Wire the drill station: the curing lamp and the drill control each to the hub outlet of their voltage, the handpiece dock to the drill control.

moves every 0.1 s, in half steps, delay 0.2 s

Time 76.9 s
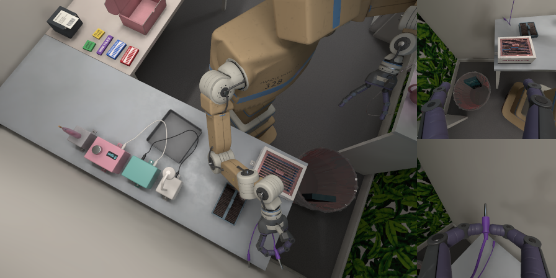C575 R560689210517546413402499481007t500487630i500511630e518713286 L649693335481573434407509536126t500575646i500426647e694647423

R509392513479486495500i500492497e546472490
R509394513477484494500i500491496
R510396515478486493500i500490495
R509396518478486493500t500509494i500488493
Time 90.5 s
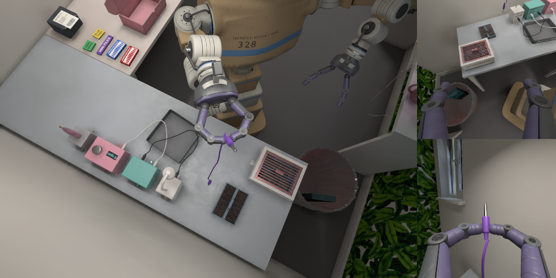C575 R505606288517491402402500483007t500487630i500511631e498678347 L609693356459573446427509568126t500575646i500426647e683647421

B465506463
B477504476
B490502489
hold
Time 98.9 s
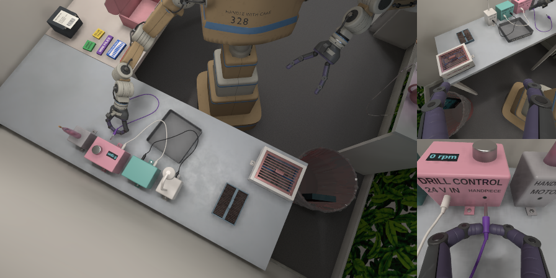C575 R392762329465569437412500548007t500487630i500511631e429719431 L596693367452573452437509577126t500575646i500426647e679647421

hold
hold
hold
R500496496t500508495i500490495
R499496489
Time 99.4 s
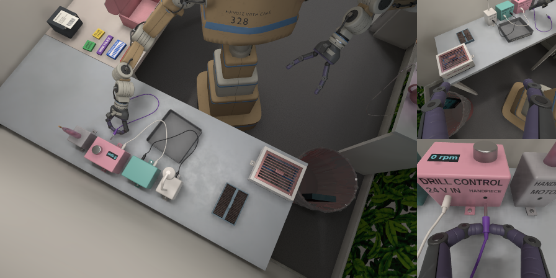C575 R393762329465569437412500548007t500487630i500511631e429719431 L596693367452573452437509577126t500575646i500426647e679647421

R496494488
R495496491t500508494
R495496491
R497496490
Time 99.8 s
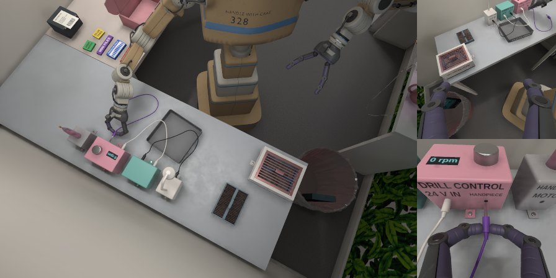C575 R392762327465569437412500548007t500487630i500511631e429718428 L596693367452573452437509577126t500575646i500426647e679647421

R495496491
R495496489
R495496491
R497494490
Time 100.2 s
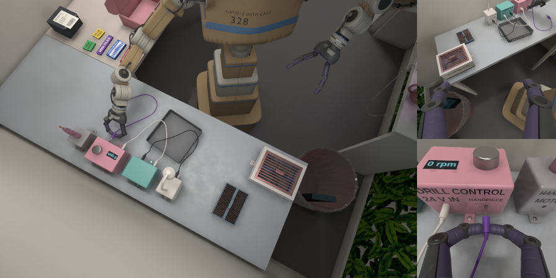C575 R390762324465569437412500548007t500487630i500511631e429718425 L596693367452573452437509577126t500575646i500426647e679647421

R496496493i500488494
R497496495t500510493i500486492
R497496495t500511492i500484490
Rt500513492i500481489
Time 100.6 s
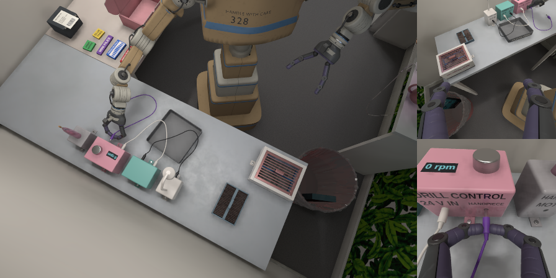C575 R390762323465569437412500548007t500488629i500511631e429717423 L596693367452573452437509577126t500575646i500426647e679647421

R499496498t500514491i500479487
R499496498t500515489i500477484
R498496496
hold
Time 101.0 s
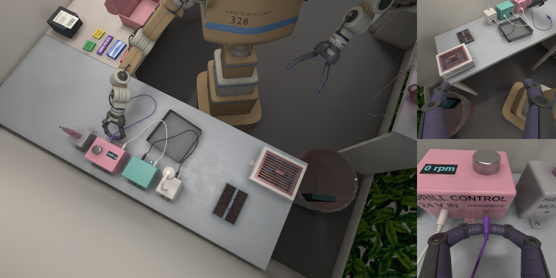C575 R389762322465569437412500548007t500488629i500511631e429717423 L596693367452573452437509577126t500575646i500426647e679647421

R497496495
R496496493
R495496491
R494496488
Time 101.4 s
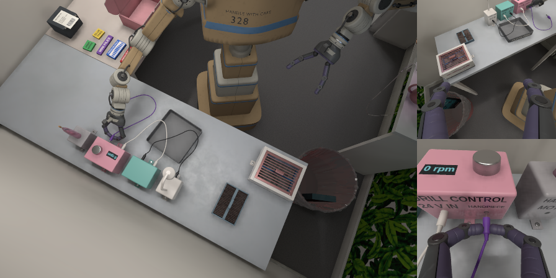C575 R389762321465569437412500548007t500488629i500512631e429717422 L596693367452573452437509577126t500575646i500426647e679647421

R494496488
R493496486
R495496489
R495496489
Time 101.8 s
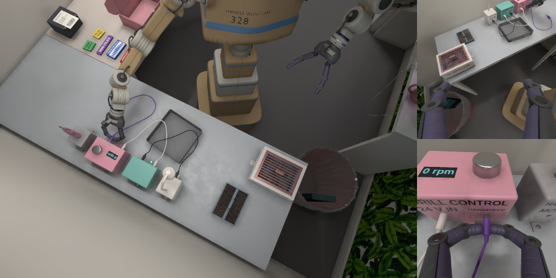C575 R388762320465569437412500548007t500488629i500512630e429716420 L596693367452573452437509577126t500575646i500426647e679647421

R495496491
R495496491
R495496489
R494496488
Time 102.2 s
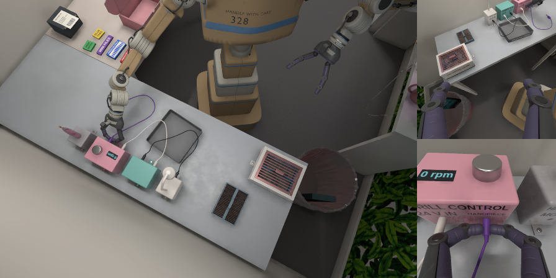C575 R388762319465569437412500548007t500488629i500512630e429715418 L596693367452573452437509577126t500575646i500426647e679647421

R494496488
R493496486t500514492i500476484
hold
hold
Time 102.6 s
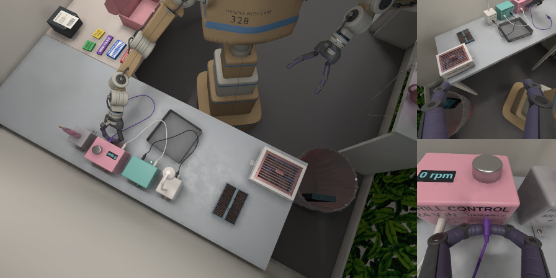C575 R388761318465569437412499548007t500488628i500512630e430715417 L596693367451573452437509577126t500575646i500426647e679647421

hold
R495496496
R498496501t500511494i500481489
R501496502t500504498i500493497
Rt500499500i500501500
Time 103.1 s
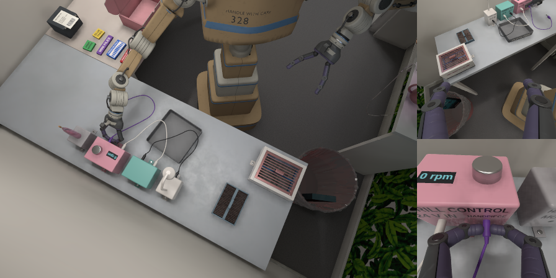C575 R388761318465569437412500548007t500488629i500512630e430715418 L596693367452573452437509577126t500575646i500426647e679647421

Rt500497500i500503500
Rt500496500i500503500
R501498502i500502500
Rt500499500
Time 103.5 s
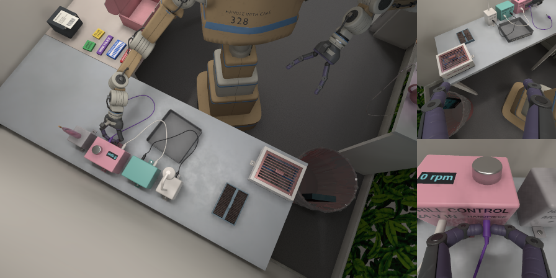C575 R387761318465569436412500548012t500485629i500514630e430715418 L596693367452573452437509577126t500575646i500426647e679647421

Ri500501500
R502492504t500497501i500504500
R503478505
R507462510t500497501
R512454523e490498521
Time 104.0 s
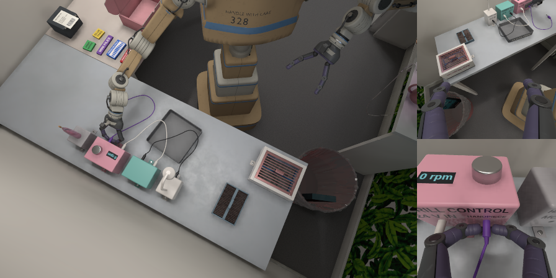C575 R387761318465569437412500548018t500483629i500517630e429715418 L596693367452573452437509577126t500575646i500426647e679647421

R513454538498504501500e491504534
R513472561498508501500e500518552
R516492579498510501500e520538566
R517504590498510501500e529542575
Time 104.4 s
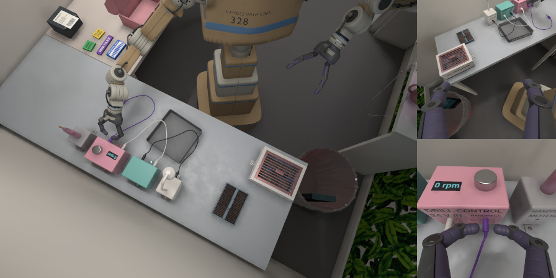C575 R389752324463568437413500550021t500481630i500519630e428717426 L596693367452573452437509577126t500575646i500426647e679647421

R515510591498510501500e529536578
R517508590498512501500e543538575
R518504592496512502500e547534575
R518500592496512502500e543522579
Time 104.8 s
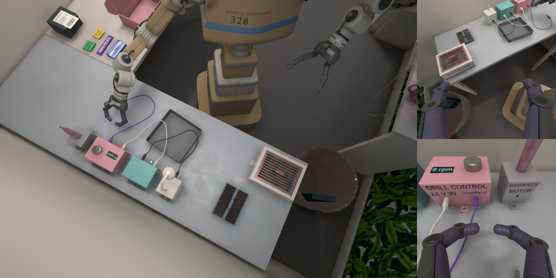C575 R393754343458567438417500556022t500481630i500519630e435725443 L596693367452573452437509577126t500575646i500426647e679647421

R517502590496512502500e539510581
R516508588496512502500e541504585
R517516586496512502500e546500582
R511522562499508503500
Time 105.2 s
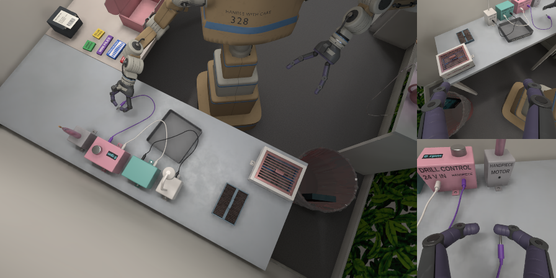C575 R396755362452565440422501563022t500481630i500519630e444728461 L596693367452573452437509577126t500575646i500426647e679647421

R507524535499504503500
R501518515
R500506504500502500500
hold
